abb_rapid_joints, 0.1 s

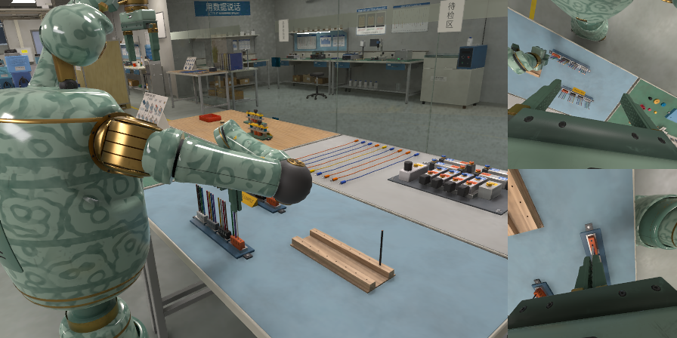R joints 70 45 -72 124 -149 123 136, 385 -173 948, 1 0 -100, -97 23 -1, 4. L joints 152 25 -93 89 -93 140 -162, 333 103 1369, 0 0 -100, 0 100 0, 110. Torso joints 341. Base. Camera -286 -863 1405, 70 63 -34, 66 -75 -6
T_ROB_R: MoveAbsJ [70.1,44.7,-72.2,123.9,-149.4,122.8,136.0], vmax, fine, tool0;
T_ROB_R: g_MoveTo 3.7;
T_ROB_L: MoveAbsJ [151.7,25.5,-92.8,89.4,-93.2,140.5,-162.3], vmax, fine, tool0;
T_ROB_L: g_MoveTo 110.0;
Set_torso [340.5];
Set_base [0.0,0.0,0.0];

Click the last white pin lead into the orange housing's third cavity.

T_ROB_R: MoveAbsJ [69.2,44.6,-72.5,123.5,-149.9,121.9,136.1], vmax, fine, tool0;
T_ROB_R: g_MoveTo 0.0;
Set_base [-0.1,-0.2,0.0];
